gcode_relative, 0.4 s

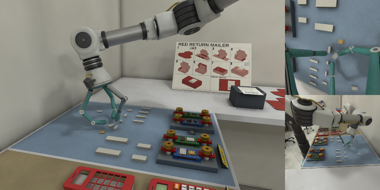R 529 -232 2, -30 3 -95, 88 -37 -29, 34, tips 0 -24 167, 20 12 168, -20 12 168. Base. Camera 308 315 298, 21 -93 -30, -97 -22 2

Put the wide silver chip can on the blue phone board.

G91 G1 X-4.0 Y-1.5 Z-14.0 A-1.1 B-3.0 C0.0 S34.2
